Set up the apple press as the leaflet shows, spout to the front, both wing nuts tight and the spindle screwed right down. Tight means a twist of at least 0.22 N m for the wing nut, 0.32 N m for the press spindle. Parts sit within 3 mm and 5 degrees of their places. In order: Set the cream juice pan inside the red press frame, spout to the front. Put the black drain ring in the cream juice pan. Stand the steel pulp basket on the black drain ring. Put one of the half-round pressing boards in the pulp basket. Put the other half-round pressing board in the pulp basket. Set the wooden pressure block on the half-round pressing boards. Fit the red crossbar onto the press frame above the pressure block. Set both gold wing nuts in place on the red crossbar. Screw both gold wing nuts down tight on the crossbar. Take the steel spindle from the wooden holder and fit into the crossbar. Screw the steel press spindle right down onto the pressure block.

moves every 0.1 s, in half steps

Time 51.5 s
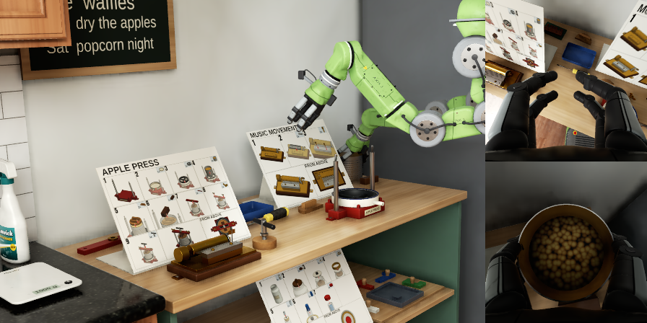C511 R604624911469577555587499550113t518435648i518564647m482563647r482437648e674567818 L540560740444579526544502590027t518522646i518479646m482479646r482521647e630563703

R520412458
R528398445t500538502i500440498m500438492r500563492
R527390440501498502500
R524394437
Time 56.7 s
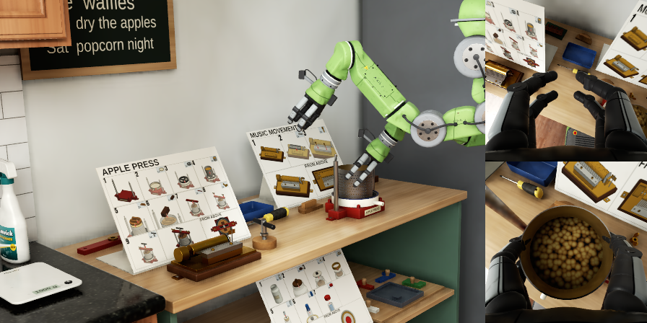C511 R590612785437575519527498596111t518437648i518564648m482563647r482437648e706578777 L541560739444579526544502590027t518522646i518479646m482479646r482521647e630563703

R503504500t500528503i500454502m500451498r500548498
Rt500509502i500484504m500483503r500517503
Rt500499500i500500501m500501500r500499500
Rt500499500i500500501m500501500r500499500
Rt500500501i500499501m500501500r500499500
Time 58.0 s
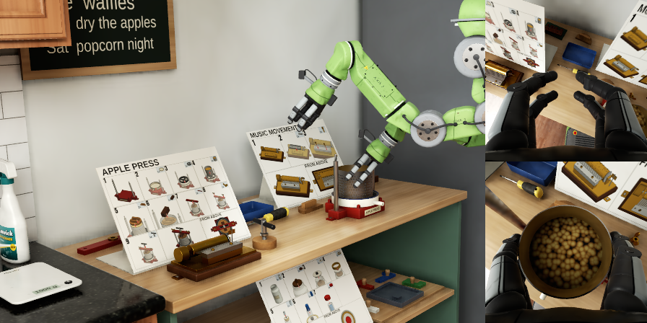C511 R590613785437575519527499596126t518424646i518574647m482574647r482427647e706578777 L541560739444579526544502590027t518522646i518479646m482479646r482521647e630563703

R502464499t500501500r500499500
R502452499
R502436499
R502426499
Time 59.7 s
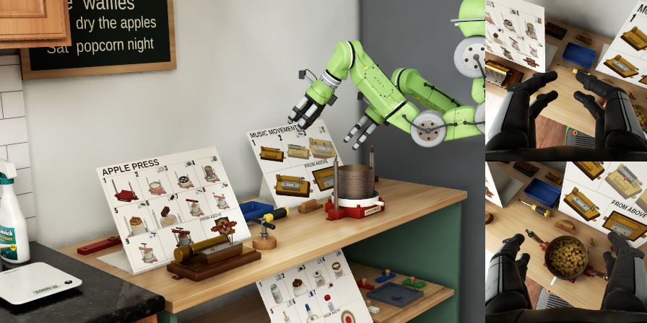C511 R590581785437575519527499596126t518428646i518572647m482572647r482428647e697569777 L541560739444579526544502590027t518522646i518479646m482479646r482521647e630563703

R445530518502466486500t500511500i500488500m500490499r500511499
R432536523502450483500t500508500i500489500m500490499r500511499
R423540528502434486500t500506500i500488500m500490500r500511500
R420544531500424490500t500504500i500488500m500489500r500512500
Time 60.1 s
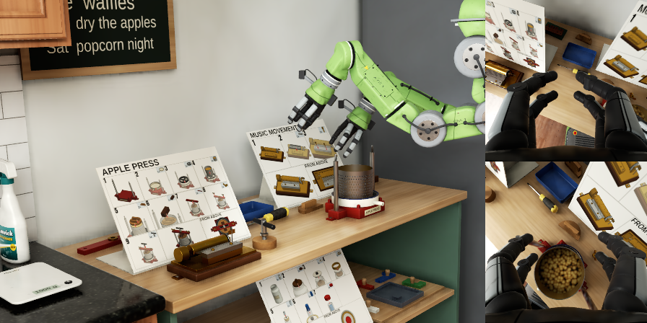C511 R578588789442581503500496600100t518441647i518558647m482558647r482443646e683567781 L541560738444579526544502590027t518522646i518479646m482479646r482521647e630563703

R421550532498418494500t500505500i500489500m500488500r500513500
R422554531494418499500t500506500i500488500m500489500r500512500
R428564529491422505500t500508500i500488500m500488500r500512500
R436572525491432507500t500509500i500488500m500488500r500512500
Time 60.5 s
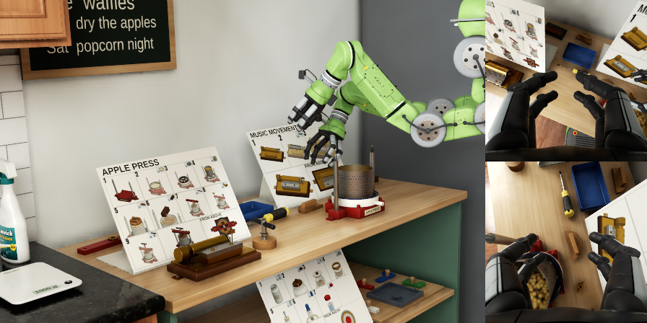C511 R561600794453584471446499584080t518448647i518544647m482545647r482457647e661561792 L541560739444579526544502590027t518522646i518479646m482479646r482521647e630563703

R455570518493456508500t500509500i500488500m500488500r500512500
R475562510496478508500t500509500i500488500m500488500r500512500
R492554503498492504500t500509500i500488500m500488500r500512500
R500542500t500512500i500495500m500489500r500505500
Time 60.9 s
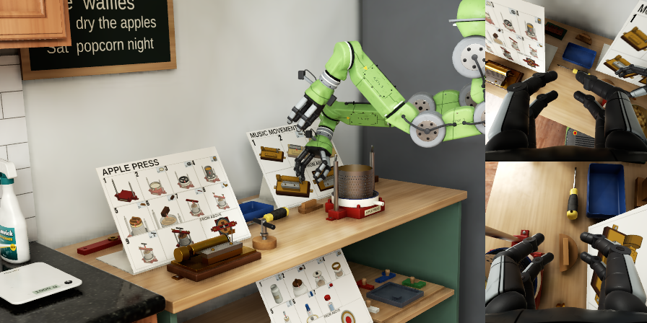C511 R552615796461580454424500565051t518460647i518528647m482530647r482472647e650558799 L540560739444579526544502590027t518522646i518479646m482479646r482521647e630563703

R503524500501500502500t500512500i500494500m500494500r500505500
Rt500512500m500496500r500503500
Rt500503500i500494499m500494499r500506499
Rt500514496i500478492m500477492r500523492
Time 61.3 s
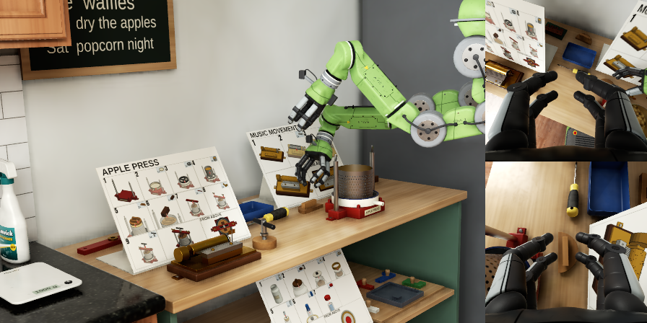C511 R552618797461580455424500565032t518474647i518522647m482522647r482477646e650559799 L541560738444579526544502590027t518522646i518479646m482479646r482521647e630563703

R502502499t500504500i500499500m500499500r500501500
R499516493t500510498i500491497m500491497r500509497
R496530488t500498502i500511504m500512504r500489504
R494538487t500498501i500508502m500508502
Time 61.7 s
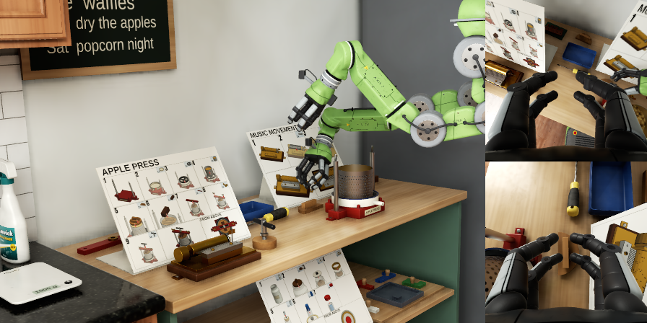C511 R552622795461580455424500565015t518482645i518513644m482513644r482487644e649559799 L541560739444579526544502590027t518522646i518479646m482479646r482521647e630563703

R493538488498500501500
R498536491
R502528496
R504524499r500499500
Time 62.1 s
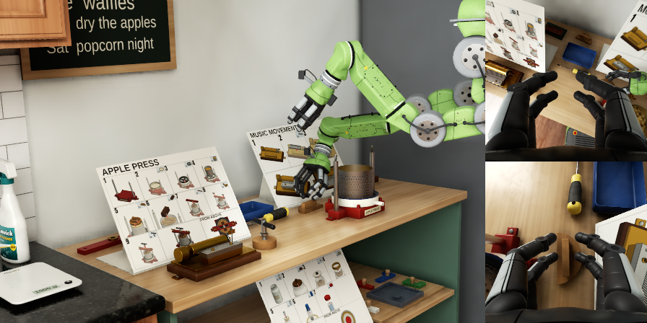C511 R550629794461580454424500565027t518478647i518522646m482521647r482479647e646560799 L541560739444579526544502590027t518522646i518479646m482479646r482521647e630563703

R504524499
R503518500
R503514500
hold
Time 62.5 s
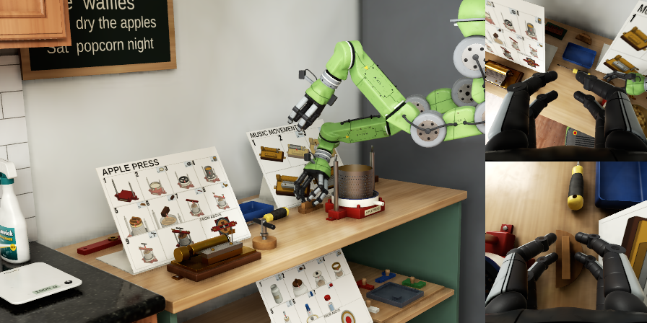C511 R550634794461580454424500565027t518478647i518522646m482522647r482478647e645560799 L541560738444579526544502590027t518522646i518479646m482479646r482521647e630563703

hold
R504498499
hold
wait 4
R506498501
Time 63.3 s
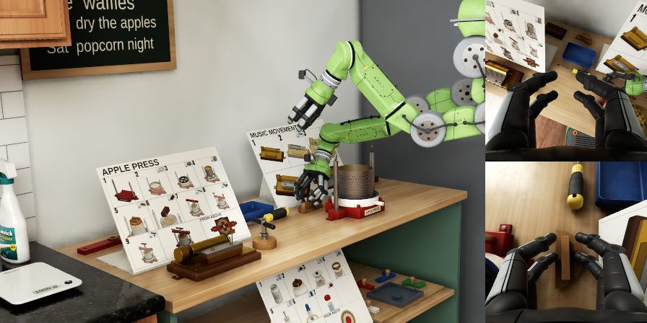C511 R550634794461580454424500565027t518478647i518522646m482522647r482478647e645560799 L541560739444579526544502590027t518522646i518479646m482479646r482521647e630563703

hold
hold
hold
Rm500486498r500514498
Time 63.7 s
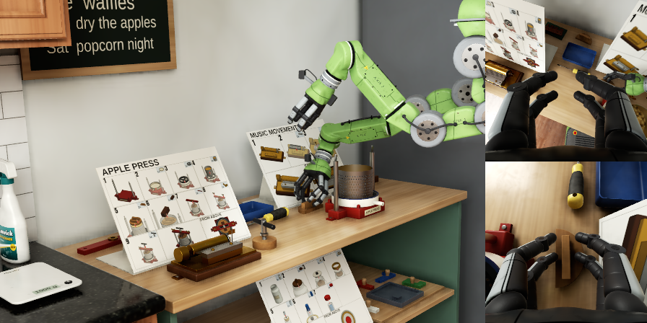C511 R551634794461580454424500565027t518478647i518522646m482521647r482478647e645560799 L541560739444579526544502590027t518522646i518479646m482479646r482521647e630563703

Rm500484496r500517496
Rm500484495r500516495
Rm500484494r500517493
Rm500482492r500518491
hold
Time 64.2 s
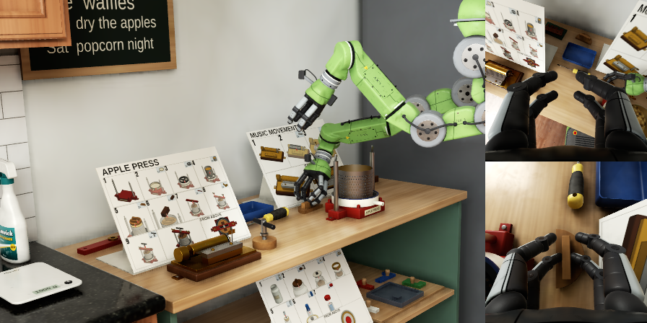C511 R551634794461580454424500565027t518478647i518522646m482512645r482488645e645560799 L541560739444579526544502590027t518522646i518479646m482479646r482521647e630563703

hold
hold
Rr500517492
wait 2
R503488500
R503476500
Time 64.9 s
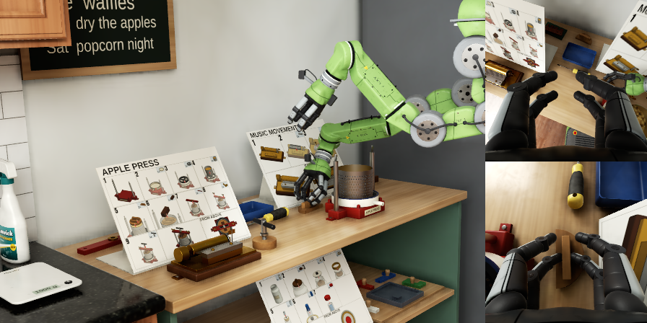C511 R551634794461580454424500565027t518478647i518522646m482512645r482488645e646560799 L541560739444579526544502590027t518522646i518479646m482479646r482521647e630563703

R503458500
R506444498e510500497
R504422499
R506408498
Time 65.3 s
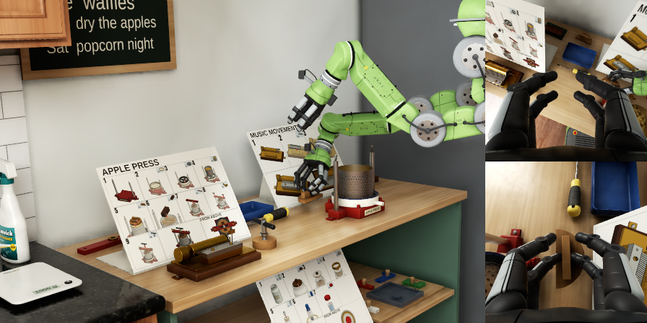C511 R551623794460580455424500565027t518478647i518522646m482512645r482488645e648560798 L541560739444579526544502590027t518522646i518479646m482479646r482521647e630563703

R513396497500502500500
R522394495
R538398493500504500500
R554406491499506498500
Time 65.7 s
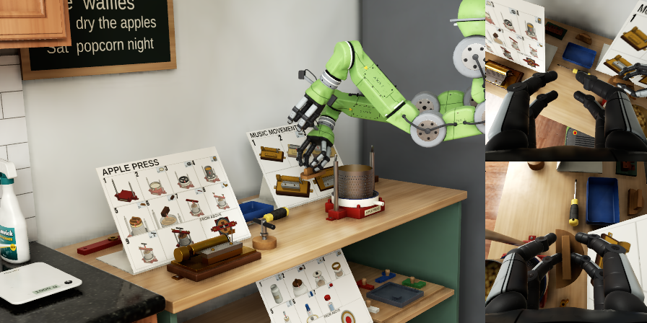C511 R554602793459580456426499567028t518478647i518522646m482512645r482488645e654557796 L541560739444579526544501590027t518522646i518479646m482479646r482521647e630563703

R576424486499506498500
R590442482499506498500
R598466481499506498500
R593480482499504498500
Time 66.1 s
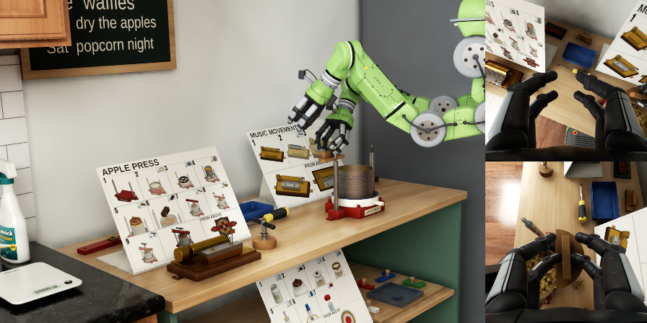C511 R569590791457580458429499571028t518478647i518522646m482512645r482488645e669560791 L541560739444579526544501590027t518522646i518479646m482479646r482521647e630563703

R580498485499502498500e565522482
R563510489e552522485
R541524493e534522491 Le497500502
R522528495499500498500
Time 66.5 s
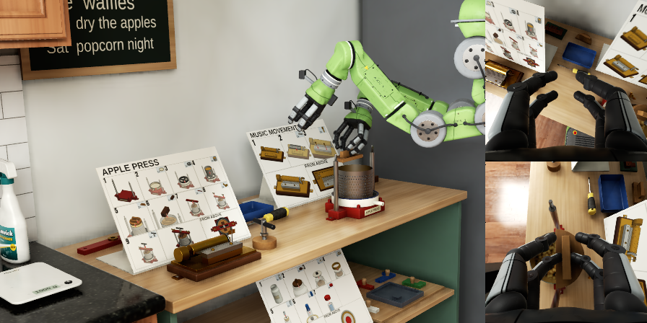C511 R584591788456580459431498572028t518478647i518522646m482512645r482488645e681565788 L541560738444579526544501590027t518522646i518479646m482479646r482521647e629563703

R509522498
R504508499
hold
hold
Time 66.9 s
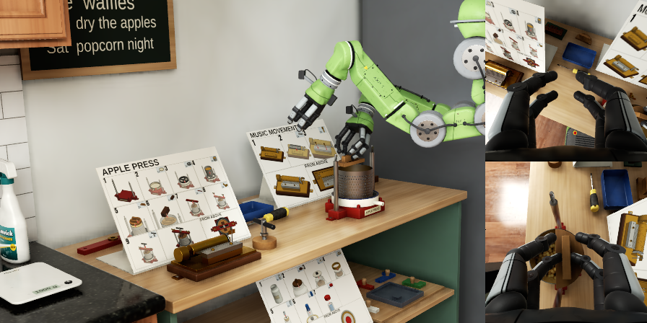C511 R585594788456580459431499572028t518478647i518522646m482512645r482488645e682566788 L541560739444579526544502590027t518522646i518479646m482479646r482521647e630563703

R502502496
R498506494501502502500
R499510496
R502514499501500502500
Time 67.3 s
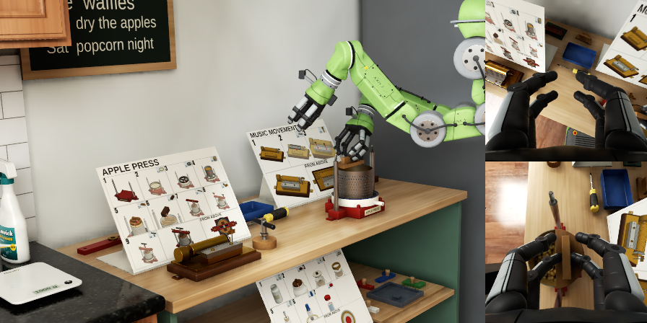C511 R584595787455580460432499573028t518478647i518522646m482512645r482488645e682567787 L541560739444579526544502590027t518522646i518479646m482479646r482521647e630563703

R503516500
R503516500
R503510500
hold
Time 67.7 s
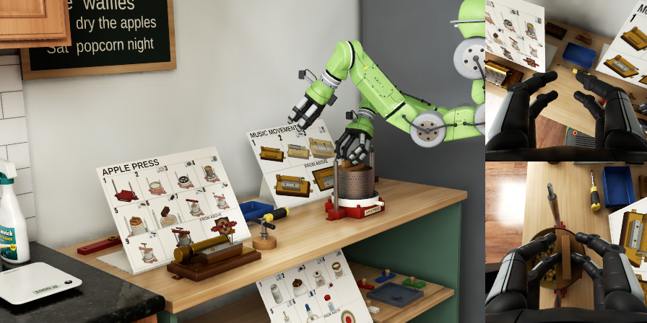C511 R584598787455580460431498573028t518478647i518522646m482512645r482488645e683568787 L541560739444579526544502590027t518522646i518479646m482479646r482521647e630563703

hold
hold
R503502498501502502500
R503508498
R503516498501500502500
